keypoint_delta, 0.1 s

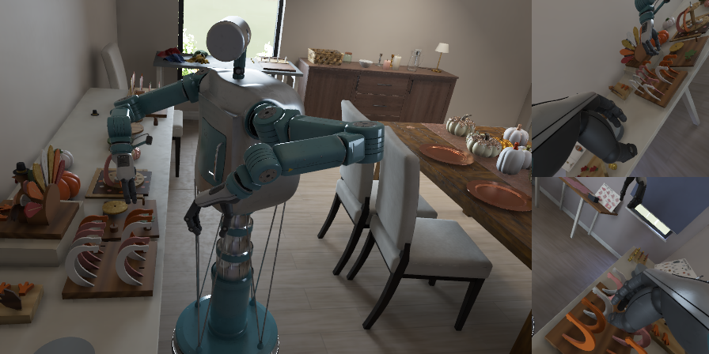R -347 679 1165, 9 100 3, 23 0 -97, 13, tips 15 33 125, 24 61 126, 7 60 125. L -71 564 851, 0 100 0, 100 0 -9, 42, tips 15 -18 124, 24 -76 126, 7 -75 125. Base. Camera 907, 5 43 90, 99 -11 0

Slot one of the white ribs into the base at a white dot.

R519526462501500501499499492t499501500i500499500m500500500 L500500500504500500496500501t500501500 B500500500
